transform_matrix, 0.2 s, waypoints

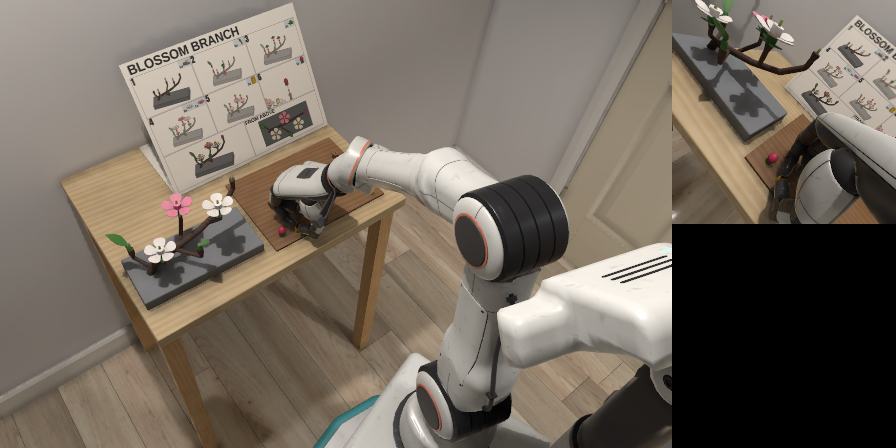R 526 -177 13, -1 0 -100, 100 2 -1, 0, tips 24 50 155, 26 78 157, 9 62 105, -14 57 94, -30 55 85. Base. Camera 44 412 997, 34 -52 -79, -80 -59 4
matrix: -0.024 1.000 -0.007 0.526 1.000 0.024 -0.004 -0.177 -0.003 -0.007 -1.000 0.013; gripper: 0.000; thumb: 0.024 0.050 0.155; index: 0.026 0.078 0.157; middle: 0.009 0.062 0.105; ring: -0.014 0.057 0.094; little: -0.030 0.055 0.085
base: 0.000 0.000 0.000

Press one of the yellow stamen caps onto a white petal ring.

matrix: -0.032 0.999 -0.006 0.526 0.999 0.032 -0.003 -0.177 -0.003 -0.006 -1.000 0.014; thumb: 0.024 0.051 0.155; index: 0.026 0.075 0.157; ring: -0.014 0.057 0.093; little: -0.030 0.056 0.084
base: 0.000 -0.001 0.000
